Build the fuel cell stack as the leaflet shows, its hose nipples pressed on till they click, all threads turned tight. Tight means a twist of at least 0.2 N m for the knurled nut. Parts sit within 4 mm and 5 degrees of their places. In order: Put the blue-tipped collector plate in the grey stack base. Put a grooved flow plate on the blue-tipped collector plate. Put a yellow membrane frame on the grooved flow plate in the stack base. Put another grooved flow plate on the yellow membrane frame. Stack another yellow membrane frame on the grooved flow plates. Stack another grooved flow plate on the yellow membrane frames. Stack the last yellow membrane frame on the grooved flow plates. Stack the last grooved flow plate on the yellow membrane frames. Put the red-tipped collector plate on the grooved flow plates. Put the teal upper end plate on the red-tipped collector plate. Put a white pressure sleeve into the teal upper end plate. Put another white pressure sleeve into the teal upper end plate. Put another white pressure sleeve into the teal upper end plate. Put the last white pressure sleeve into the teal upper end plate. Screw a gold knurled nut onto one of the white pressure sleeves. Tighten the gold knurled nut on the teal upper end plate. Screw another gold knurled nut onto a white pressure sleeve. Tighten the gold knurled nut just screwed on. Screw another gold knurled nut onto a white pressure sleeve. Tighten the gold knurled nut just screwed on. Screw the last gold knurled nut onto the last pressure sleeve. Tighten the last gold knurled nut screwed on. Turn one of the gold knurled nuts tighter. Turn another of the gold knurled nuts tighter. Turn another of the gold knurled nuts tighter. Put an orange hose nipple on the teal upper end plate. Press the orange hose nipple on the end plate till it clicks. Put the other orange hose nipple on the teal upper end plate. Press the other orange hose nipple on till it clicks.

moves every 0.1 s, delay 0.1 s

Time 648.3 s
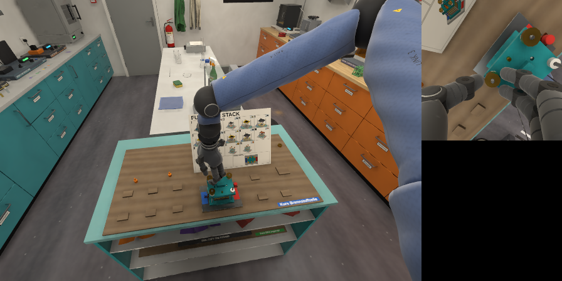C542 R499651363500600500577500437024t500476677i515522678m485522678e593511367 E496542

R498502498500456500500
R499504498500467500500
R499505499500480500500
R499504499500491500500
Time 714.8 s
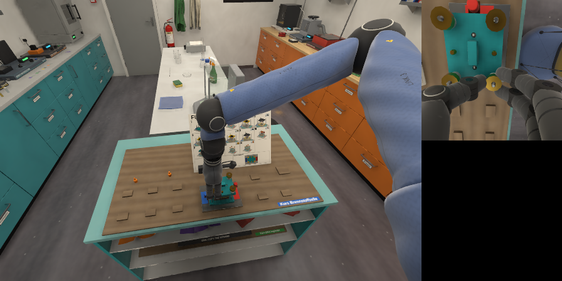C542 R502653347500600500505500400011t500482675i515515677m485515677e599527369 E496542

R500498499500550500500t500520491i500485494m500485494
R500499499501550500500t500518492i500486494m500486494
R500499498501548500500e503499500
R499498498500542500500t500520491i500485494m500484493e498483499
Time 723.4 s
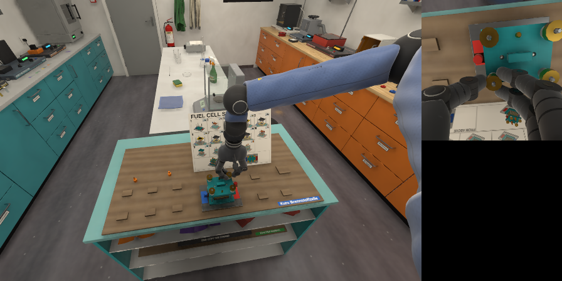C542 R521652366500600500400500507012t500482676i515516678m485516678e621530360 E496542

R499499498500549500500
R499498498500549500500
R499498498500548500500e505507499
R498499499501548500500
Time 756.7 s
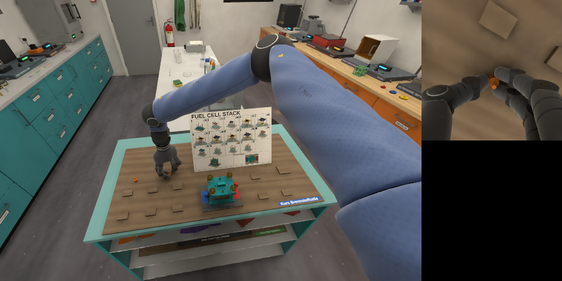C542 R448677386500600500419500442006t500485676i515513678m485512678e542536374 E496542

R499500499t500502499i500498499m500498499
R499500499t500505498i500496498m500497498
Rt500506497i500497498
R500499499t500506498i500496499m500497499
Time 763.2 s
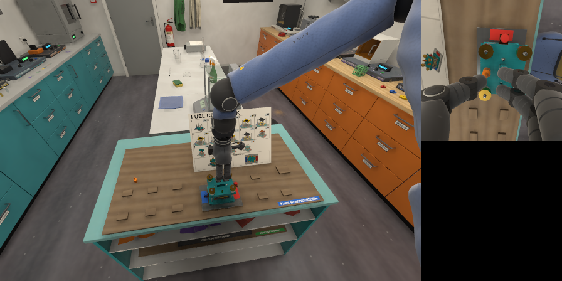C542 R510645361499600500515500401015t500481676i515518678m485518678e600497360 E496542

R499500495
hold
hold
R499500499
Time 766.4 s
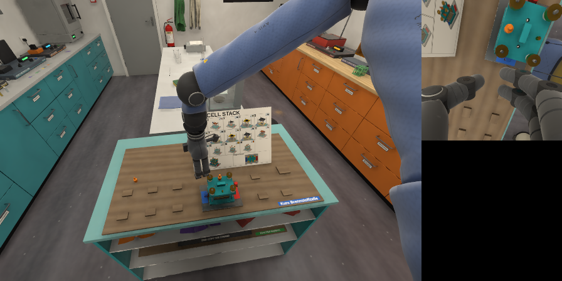C542 R485639363500600500541500409021t500477677i515521678m485521678e578492362 E496542

R445509508501477500500e448511508
R445512508501477501500e448510505
R445515508501477501500
R445515509500477500500
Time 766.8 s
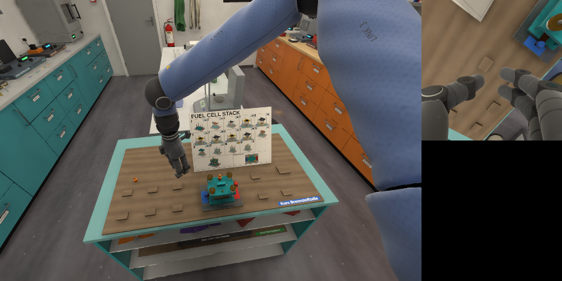C542 R462644366500600500569500428021t500477677i515521678m485521678e555495365 E496542

R445515509500477500500
R446515509501478501500
R447516508501478501500e447514494
R446516508501477501500e450522495
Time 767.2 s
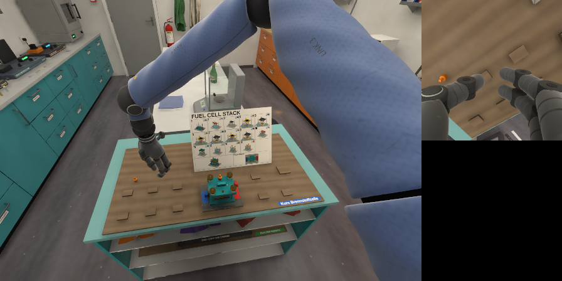C542 R440651370500600499589500454021t500477677i515521678m485521678e532501364 E496542

R446515508501477501500e457533499
R449516508501480501500e464542502
R452516508501483501500e467544501
R461517506501487500500e471541499
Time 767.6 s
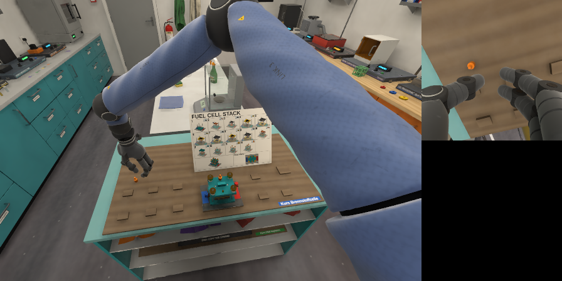C542 R417658373500600499599500484021t500477677i515521678m485521678e513512362 E496542

R472515504501491500500e480537500
R485513502e491529502
R495510500501499501500e500522504
R500506499e502513503
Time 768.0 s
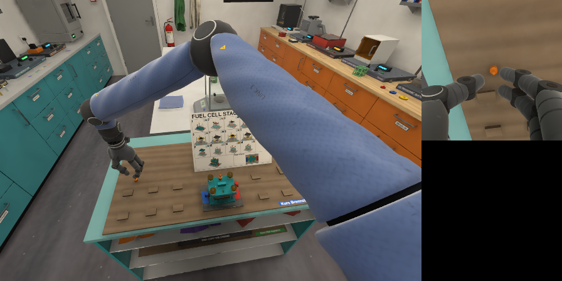C542 R407665375500600499600500496021t500477677i515521678m485521678e504526362 E496542

Re500505501
hold
hold
hold
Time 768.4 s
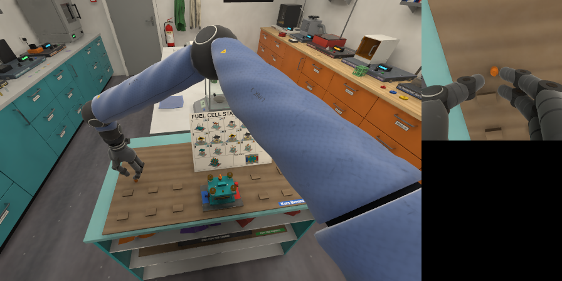C542 R407666375499600500600501496021t500477677i515521678m485521678e504529362 E496542

hold
hold
R502499500
hold
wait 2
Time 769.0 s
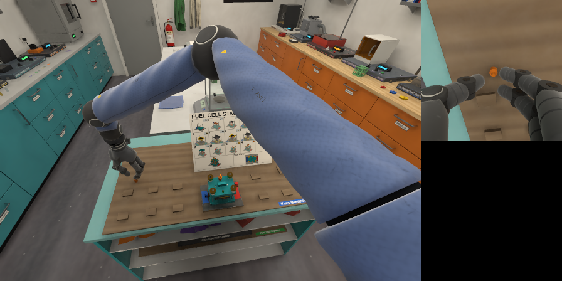C542 R407666375499600500600501495021t500477677i515521678m485521678e504529362 E496542

R500503498500499499500
R500508498
R500512499
R500514500
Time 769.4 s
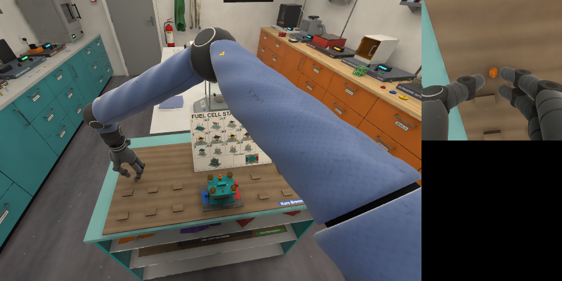C542 R407668375500600500600500496021t500477677i515521678m485521678e503530362 E496542

R500515499e501521503
R500513499e504529505
R501511499e504523504
R501507499501500500500e500512501
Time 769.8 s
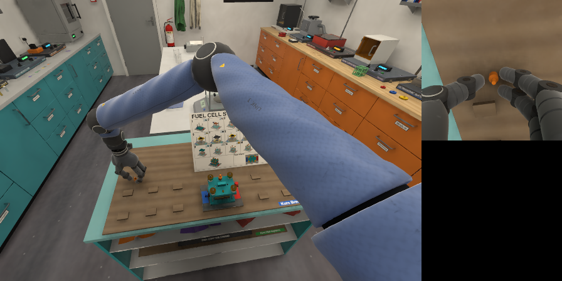C542 R407675375500600499600500496021t500477677i515521678m485521678e504538363 E496542

R500503498
hold
R500499499
hold
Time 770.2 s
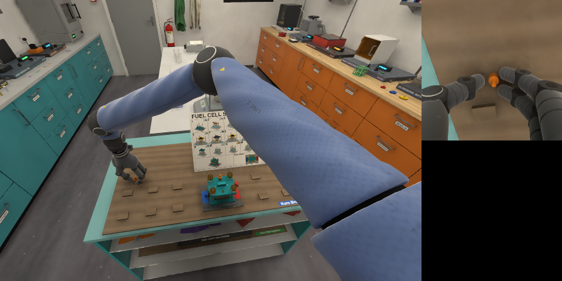C542 R407676375500600500600500496021t500477677i515521678m485521678e504540364 E496542

Rt500504500i500496500m500495500
R500499501t500505500i500495500
R500500501t500505500i500495500m500495500
Rt500505500i500495500m500495500
Rt500505500i500495500m500494500
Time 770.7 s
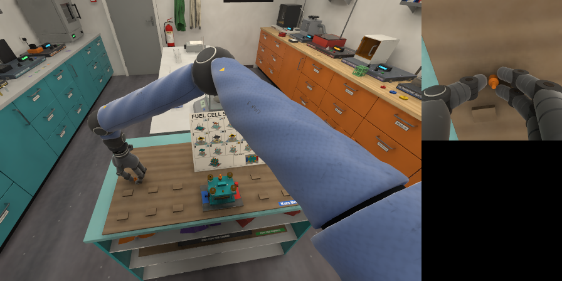C542 R407676375500600500600500496013t500482677i515517678m485517678e504540363 E496542

Rt500506500i500495500m500494500
Rt500506500i500495500m500494500
Rt500501499i500495500m500498499
Rt500504498i500498499m500498499
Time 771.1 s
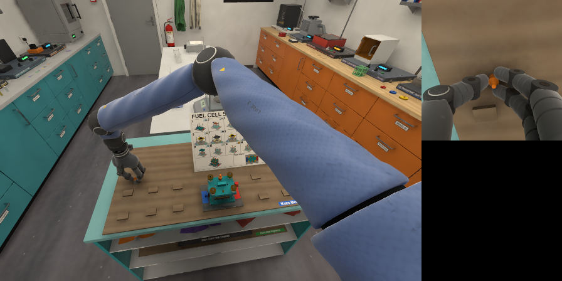C542 R407676375500600500600500496005t500484678i515512678m485511679e504540364 E496542

Rm500498499
R501499499t500502500i500500499m500499500
R501498499t500500501i500501501m500501501
R501494499t500498501i500503501m500502501
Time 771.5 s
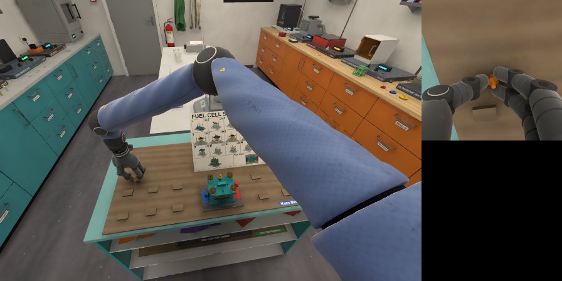C542 R407676375500600500600500496005t500484677i515512678m485511679e504540364 E496542

R501488499t500496500i500504500m500504500
R500480499t500495500i500505500m500505500
R500476499t500493499i500510499m500511499
R500480499t500496499i500509499m500510499
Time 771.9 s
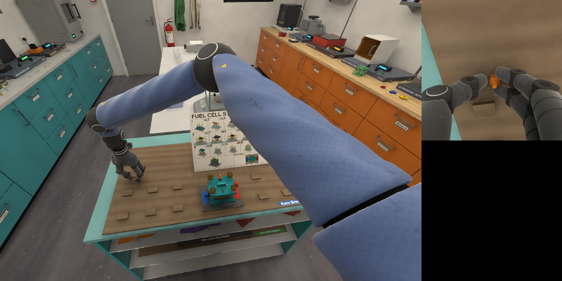C542 R407672375500600500600500496012t500481678i515515679m485515679e505537363 E496542

R501486499i500508499m500509498
Rm500505499
Rt500501500i500502500
Rm500501500
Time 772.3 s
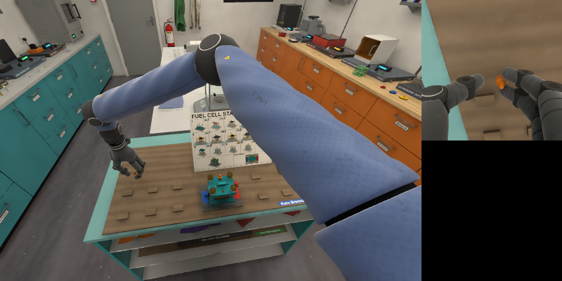C542 R407666376500600500600500496026t500477677i515525678m485525677e506533364 E496542

Ri500499500m500499500
Ri500498500m500497500
Rt500506499i500497500
Ri500496501m500497501
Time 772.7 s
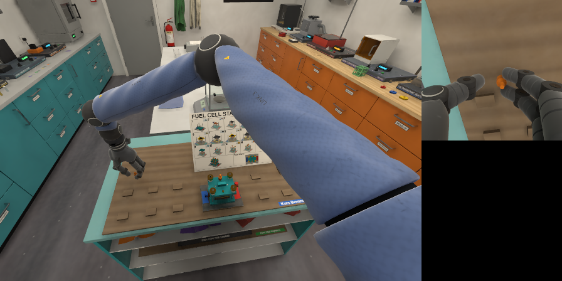C542 R407666375500600500600500496025t500478677i515525678m485525677e506534364 E496542

Rt500506500i500496501m500497501
Rt500505500i500496500m500496500
Rt500504500i500494500m500495500
Rt500505500i500494500m500495500
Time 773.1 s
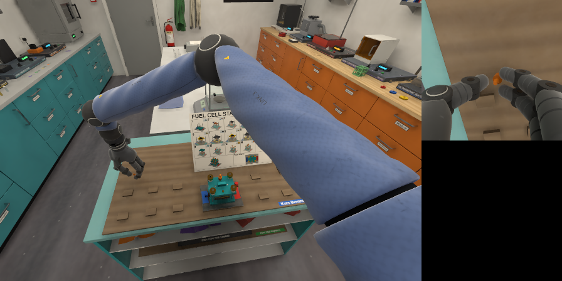C542 R407666375500600500600500496014t500484677i515520678m485521678e506534364 E496542

R500498499t500505500i500495500m500495500
Rt500505500i500494500m500495500
Ri500494500m500495500
Ri500494500m500495500
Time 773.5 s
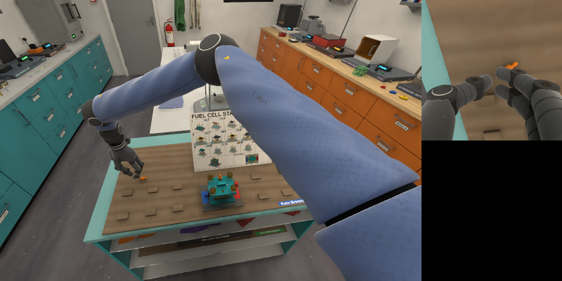C542 R407666375500600500600500496002t500490677i515514678m485515678e506533364 E496542

Ri500495500m500495500
Rm500495500
Rt500502499i500498499m500499499
Rt500504498i500496498m500497498
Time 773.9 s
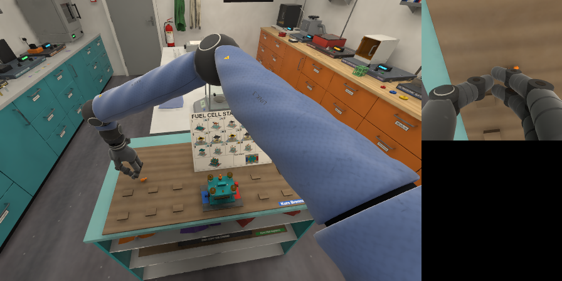C542 R407666375500600500600500496000t500492676i515508679m485510678e506533364 E496542

Rt500504498m500498499
R500499499t500504498
Rt500502499i500498499m500499500
Rt500500501i500499500m500501501
Rt500487505i500514504m500514504
Rt500455510i500544508m500535508
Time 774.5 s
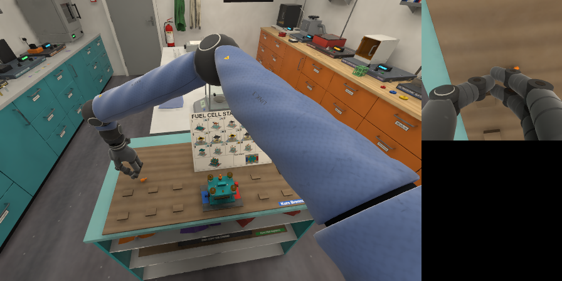C542 R407666375500600500600500496000t500493676i515507678m485508678e505534364 E496542

Rt500434505i500557506m500564504
Rt500437498i500559499m500566497
Rt500459493
Rt500478493i500528493m500525493
